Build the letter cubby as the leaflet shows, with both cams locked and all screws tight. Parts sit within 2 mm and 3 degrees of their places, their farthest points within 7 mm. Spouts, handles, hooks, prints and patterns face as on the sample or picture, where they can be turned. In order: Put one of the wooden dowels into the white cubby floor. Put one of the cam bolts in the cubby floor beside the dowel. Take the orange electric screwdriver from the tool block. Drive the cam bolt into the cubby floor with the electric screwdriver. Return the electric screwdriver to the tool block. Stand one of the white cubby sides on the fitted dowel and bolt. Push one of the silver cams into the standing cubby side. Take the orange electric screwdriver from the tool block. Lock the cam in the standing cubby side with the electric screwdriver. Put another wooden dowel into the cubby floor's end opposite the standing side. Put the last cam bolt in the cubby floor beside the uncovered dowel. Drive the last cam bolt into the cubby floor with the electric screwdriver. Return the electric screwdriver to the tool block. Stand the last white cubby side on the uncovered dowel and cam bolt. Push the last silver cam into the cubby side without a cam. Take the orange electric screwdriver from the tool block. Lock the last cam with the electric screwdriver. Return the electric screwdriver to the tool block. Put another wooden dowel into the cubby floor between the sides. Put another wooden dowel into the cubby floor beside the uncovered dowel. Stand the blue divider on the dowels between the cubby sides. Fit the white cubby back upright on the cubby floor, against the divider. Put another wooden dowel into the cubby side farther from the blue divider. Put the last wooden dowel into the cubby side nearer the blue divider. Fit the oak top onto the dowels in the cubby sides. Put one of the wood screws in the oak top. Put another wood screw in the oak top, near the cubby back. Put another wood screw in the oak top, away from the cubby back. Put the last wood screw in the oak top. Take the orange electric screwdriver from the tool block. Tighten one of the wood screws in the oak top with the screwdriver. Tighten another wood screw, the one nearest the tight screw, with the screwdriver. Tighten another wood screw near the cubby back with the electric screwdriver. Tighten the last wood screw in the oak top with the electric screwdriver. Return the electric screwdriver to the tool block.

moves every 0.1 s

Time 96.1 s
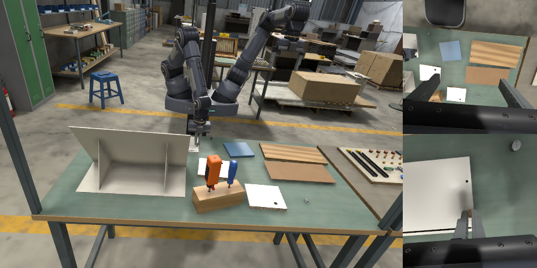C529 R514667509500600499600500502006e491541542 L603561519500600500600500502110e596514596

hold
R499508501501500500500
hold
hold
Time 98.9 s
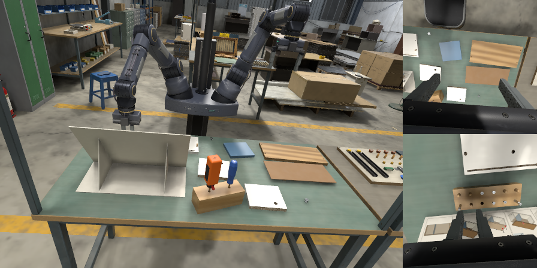C529 R431647477501600501600499502022e440544542 L603561519500600500600500502110e596514596

R482499494
R494499499
hold
hold
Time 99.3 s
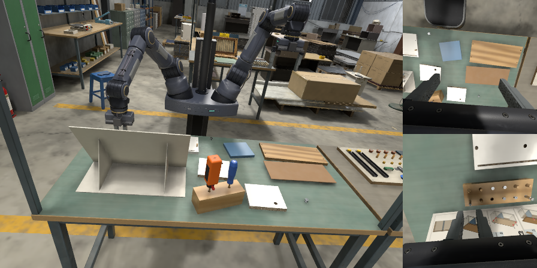C529 R427647475501600500600499502022e439547541 L603561519500600500600500502110e596514596

hold
hold
R500512501499500501500
R501525501
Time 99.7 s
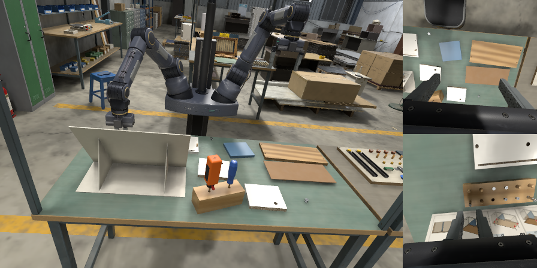C529 R427651475500600500600500502022e439547540 L603561519500600500600500502110e596514596

R501529501
R500525501
R499519501
R500513501
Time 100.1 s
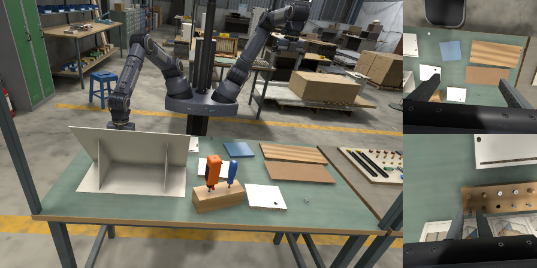C529 R427661475500600500600500502022e438554536 L603561519500600500600500502110e596514596

R501506501
hold
R500499501
R500499501500500500478
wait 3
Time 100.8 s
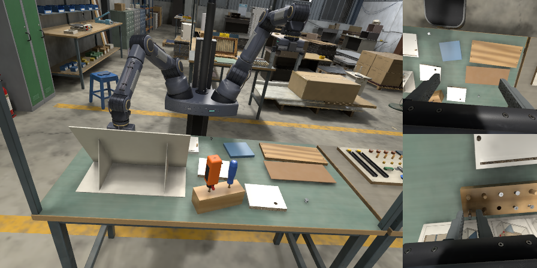C529 R427662475500600500600500502021e438554536 L603561519500600500600500502110e596514596

hold
hold
hold
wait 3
R500487501
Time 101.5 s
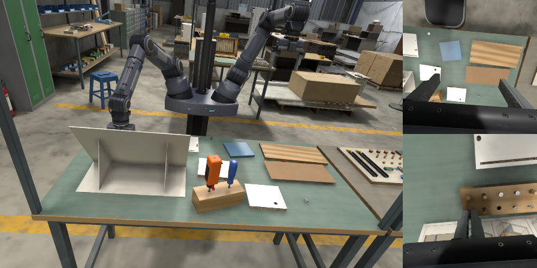C529 R427662475500600500600500502005e438554536 L603561519500600500600500502110e596514596

R502474502
R513469508
R525472514
R537477520
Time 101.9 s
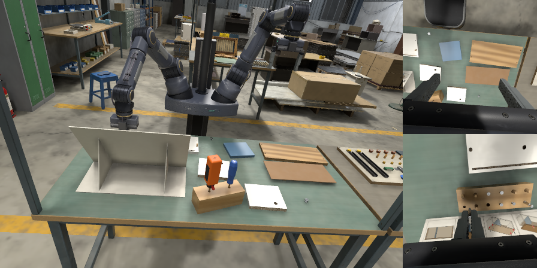C529 R432651478500600499600500502005e441545541 L603561519500600500600500502110e596514596

R546483525
R550488528
R551490528
R551492528
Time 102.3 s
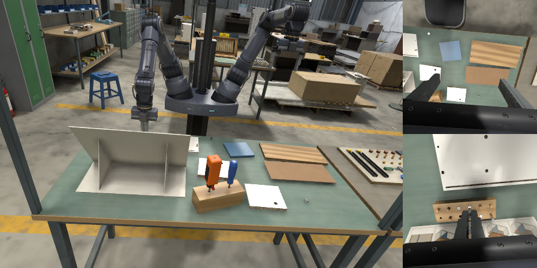C529 R456645491499600499600501502005e452531550 L603561519500600500600500502110e596514596

R551493528
R550495527
R550496527
R550498528
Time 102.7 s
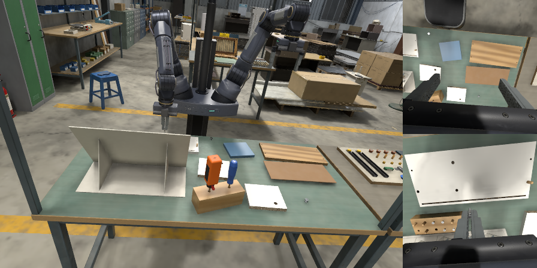C529 R475643502499600499600501502005e459527554 L603561519500600500600500502110e596514596

R551499528
R550501527
R551503528
R549507527
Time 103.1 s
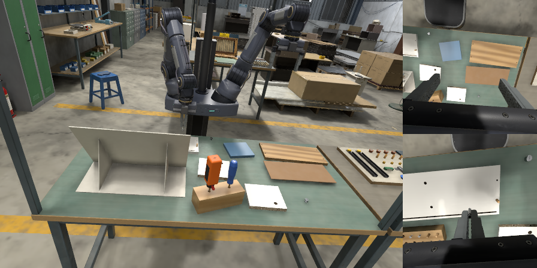C529 R496643514499600499600501502005e471524557 L603561519500600500600500502110e596514596

R548511527
R537518521
R525524515
R512527508
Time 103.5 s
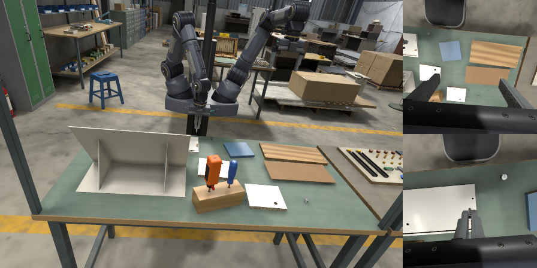C529 R513651523499600500600501502005e485527556 L603561519500600500600500502110e596514596

R503524503
R499514500
hold
hold
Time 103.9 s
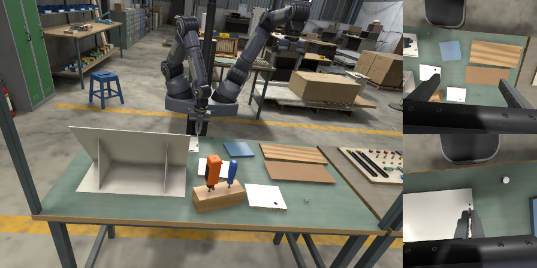C529 R514658524500600500600500502005e489531552 L603561519500600500600500502110e596514596

hold
R499506501
R499513501501500500500
R499514501
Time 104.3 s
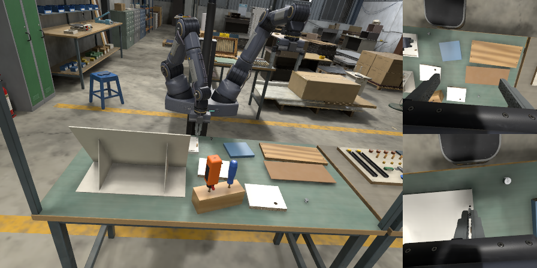C529 R514661524499600500600501502005e490532550 L603561519500600500600500502110e596514596

R500510501
R499508501
R499507501499501500500
R499504501500507500500
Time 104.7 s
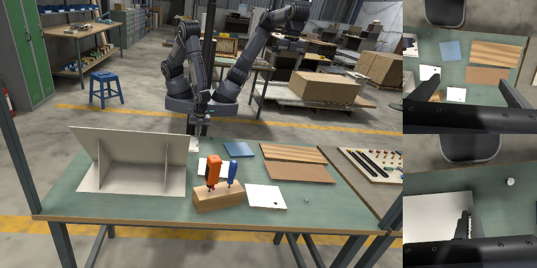C529 R514664524500600500600500501005e492534549 L603561519500600500600500502110e596514596

R499504501500515500500
R499505501500524499500
R499504501500530500500
R499504501500538500500
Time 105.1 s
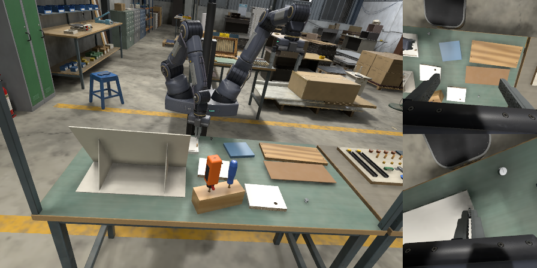C529 R514664524500600500595500470005e494534550 L603561519500600500600500502110e596514596

R500504501500543500500
R500504501500544500500
R500504501500545500500
R500504501499540500500
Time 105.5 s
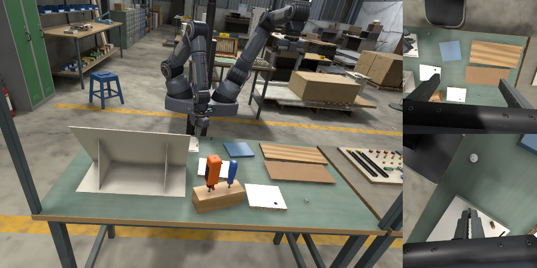C529 R514664524500600501558501419005e501534554 L603561519500600500600500502110e596514596

R500504501499534500500
R500504501499526500500
R500504500499519500500
R500503500499511499500
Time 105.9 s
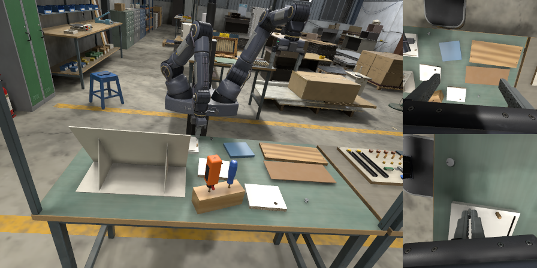C529 R514664524499600501521501402005e506535557 L603561519500600500600500502110e596515596

hold
hold
R500501500 L503504485498492499460
R500500500500501500511 L507511468496484497460
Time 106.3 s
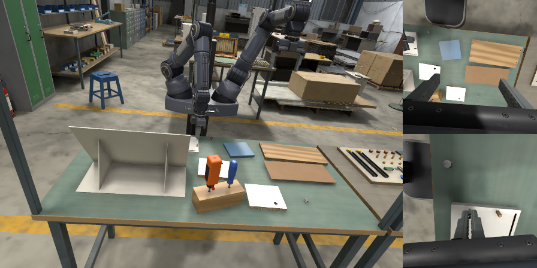C529 R514664524500600500519500402005e506535556 L604561516500600499600500506110e596515594

L509523457495478496460
R499497500 L510532455494474496500
R499488501 L510538455493473497460
R496476501 L509541457491473497471
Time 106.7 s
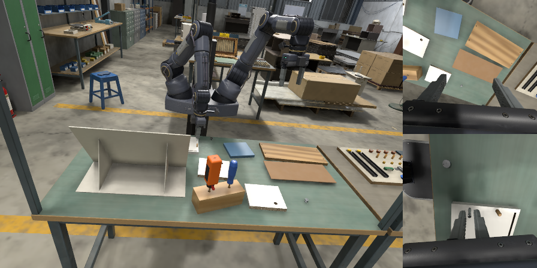C529 R514662524500600501519501402016e505534558 L609575497507599493591496541079e593518579

R485469500 L509543459490472497500
R471467499 L508542460491475498500
R458468498 L508543459494484499500
R450473496e459481508 L508542461
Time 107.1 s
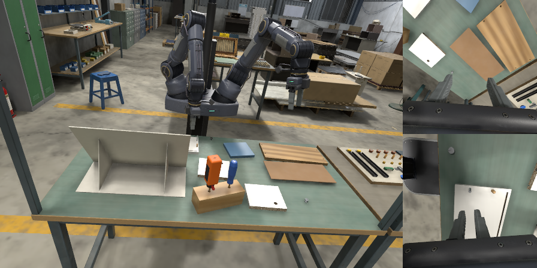C529 R503649523500600500518500402016e494524564 L613593479514598486571500570064e590524563

R446477496 L507536466499499500500
R444479497 L505527473
R444481497 L502515486
R442482497
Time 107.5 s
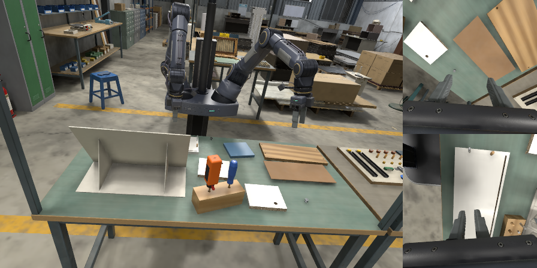C529 R479639520500600500519500402016e476518568 L616606467514598486571500571064e590533551

R443485497
R442486496 L500498501
R443488496
R444490496
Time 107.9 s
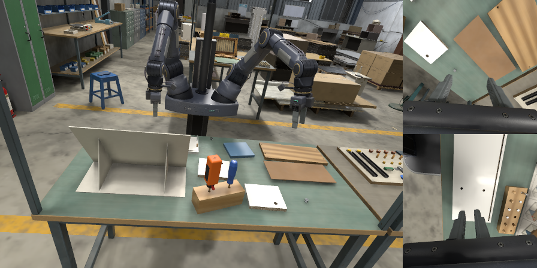C529 R454633518500600500519500402016e463517570 L616606467514598485571500571064e591533551

R453494497
R463496498
R480498499
R493499500
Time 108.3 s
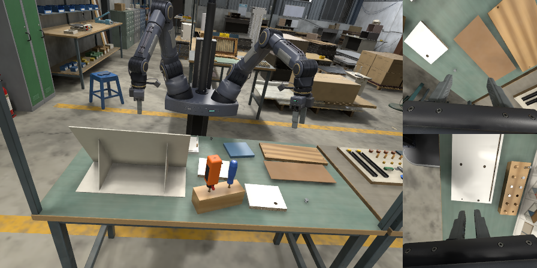C529 R438631516500600501519500402016e456518569 L616606467514598485571500571064e591533551

hold
hold
hold
B501500499
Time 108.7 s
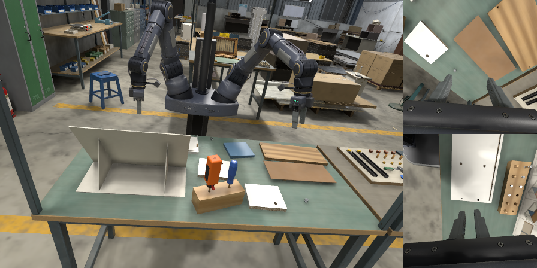C529 R438631516500600501519501402016e456518569 L616606467514598485571500571064e591533551

B504499492
B511496478
B519493462
B527490448
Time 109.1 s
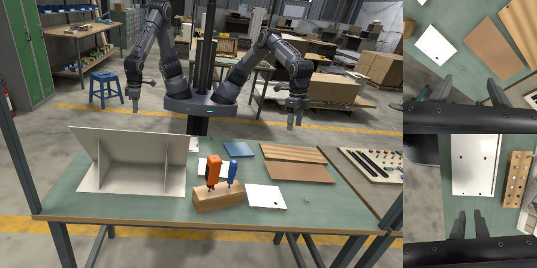C529 R431631517500600500512501401016e452518568 L605606457513598484575501566064e585534542

B531488438
B534486432
B535486429
B534487432
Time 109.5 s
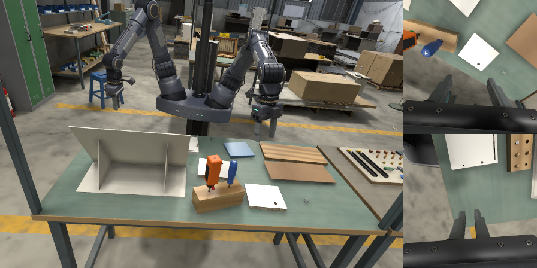C529 R405632522500600501492501400016e437518569 L565606428510598482587500550064e562534516

B531488437
L501499502 B527490446
B520493461
B513495475
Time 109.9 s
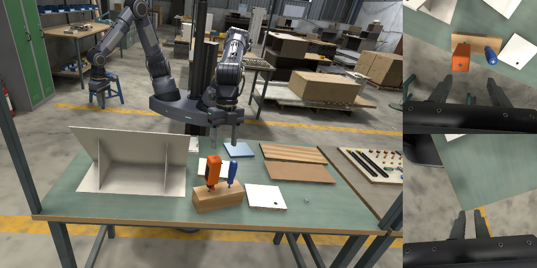C529 R386632530500600501476501403016e425518571 L528606412507598481594500535064e540533499

hold
hold
hold
hold
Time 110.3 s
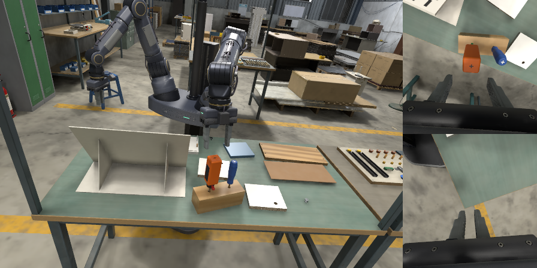C529 R385631531500600500475500403016e424518572 L525605411507598481594500534064e537533498

hold
hold
hold
L501501501
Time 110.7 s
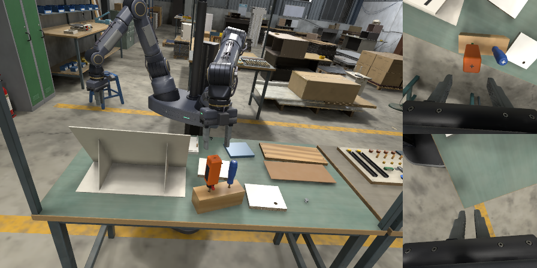C529 R384631531500600501475501403016e424518571 L524606411507598481594500534064e537533497

L502509501
L503516501500499500500
L503511501
hold
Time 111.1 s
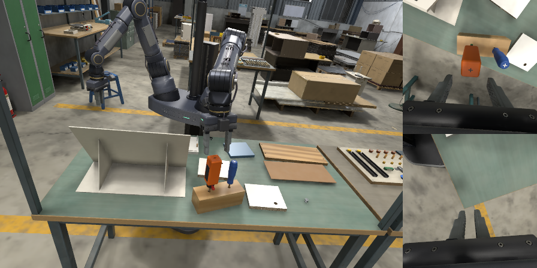C529 R384631531500600501475501403016e424518571 L525611410507598481594500534064e537534496

hold
hold
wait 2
L500513501500499500500
L500527501
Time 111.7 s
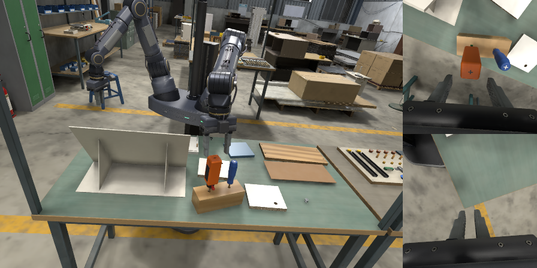C529 R384631531500600501475501403016e424518571 L525615410507598481594500535064e537535496

L500535501
L501536501
L501537502
L500534501
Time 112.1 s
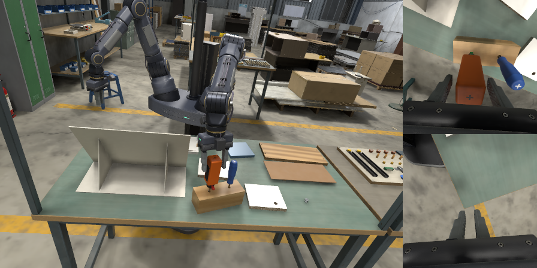C529 R384631531500600501475501403016e424518571 L525630410507598481594500535064e536539492

L500528501
L501519501
L500509501
L500502501
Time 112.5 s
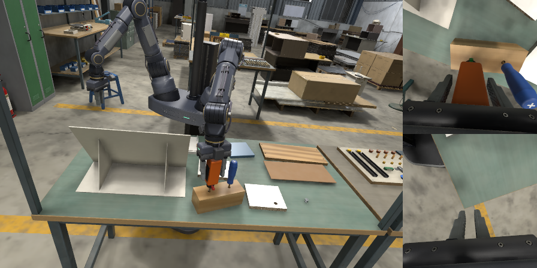C529 R384631531500600501475501403016e424518571 L525638410507598481594500535064e535543489

hold
L500499501500500500460
L500499501500500500460
L500499501500500500460
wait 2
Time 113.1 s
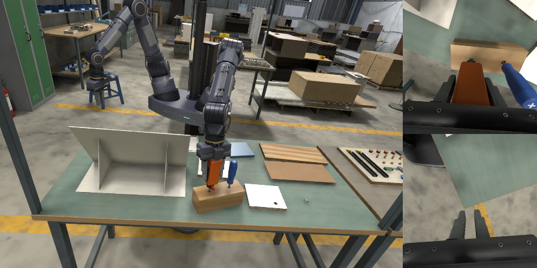C529 R384631531500600501475501403016e424518571 L525638410507598481594500535044e535543489

L501499501500500500460
L500499501500500500490
L500499501500500500490
L500499501500500500490
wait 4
R510502491498492499484 L500485501
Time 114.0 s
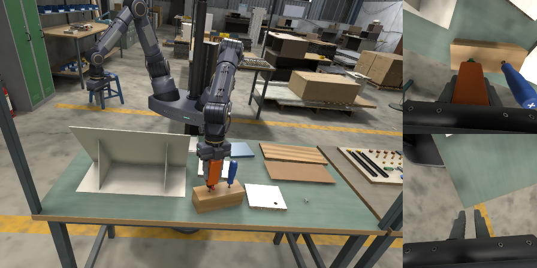C529 R385632531500600500476500403016e424518571 L525638411508598482594499535042e535543489

R521505481496482498500 L500470501
R529511475494475498500 L500461501
R531516473493473498500 L501461503
R531519471492472499500 L500460511500504500500
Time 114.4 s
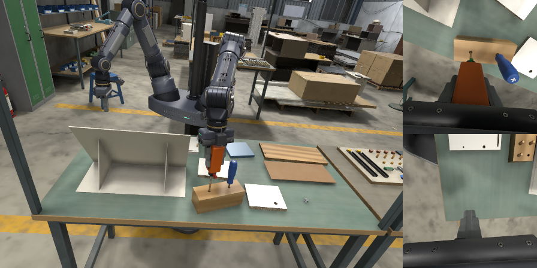C529 R397637519505600493513492401000e423519569 L525622411507598481594500535042e536538493

R532522471491471499500 L497459523500508500500
R531523472491471500500 L493462536500512500500
R531523472491471500500 L488464546501514500500
R531523472490471501500 L483471551502515500500
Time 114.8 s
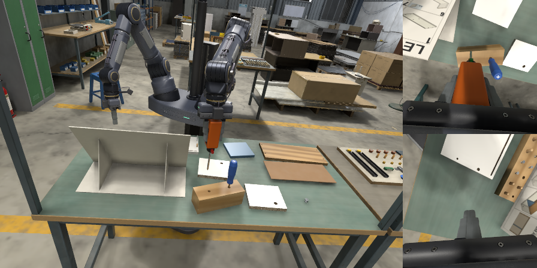C529 R412648507510598483554480418000e418525561 L521606427504598481599500517042e542525507

R530522472490472502500 L477479552502515500500
R531519472490473503500 L472487551501515500500
R532517470489473503500 L467493552500516500500
R528512474490476503500 L464499550500516501500
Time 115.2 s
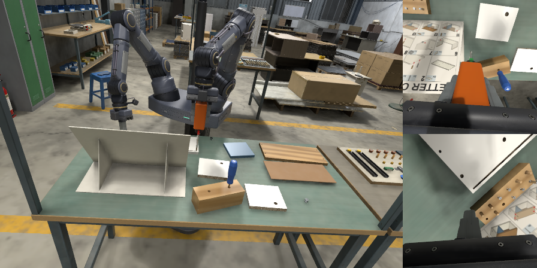C529 R425656494516595474582473450000e415532552 L508602449499598481600500493042e547517521

R523506479492481503500 L461504548501516501500
R513501488495490502500 L459509544501515500500
L456513541500515500500
R500500501 L453515536499515500500
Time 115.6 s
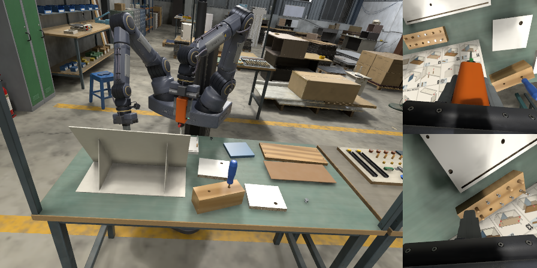C529 R430657490517594470589472463000e414535548 L489607466495598482596500471042e545515525

L451517531499516501500
L449518523500516501500
L448517514499515501500
L454512502499513501500
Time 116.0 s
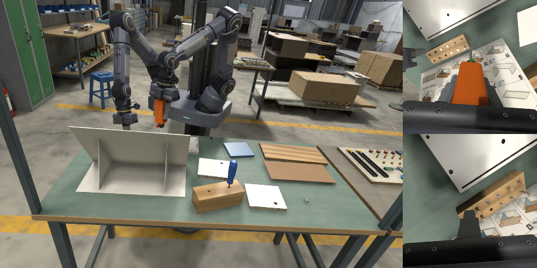C529 R430657490517594470589472463000e414535548 L467615474490598482586500450042e533518521

L465506494499510501500
L481502493
hold
L501497500500500500500
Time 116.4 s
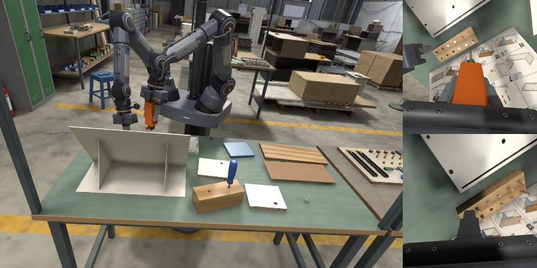C529 R430657490517594470588472463000e414535548 L459616472488598482583500444042e526521517

hold
hold
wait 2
L502498501
hold
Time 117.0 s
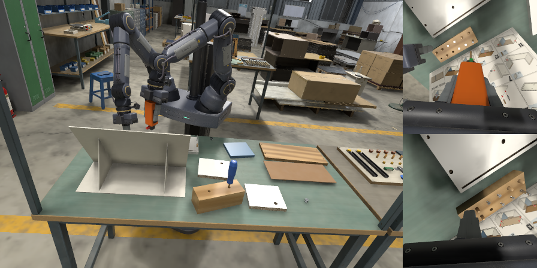C529 R430657490517594470588472463000e414535548 L460616472489598483583500444042e526521517

hold
hold
B497499503
B488497514
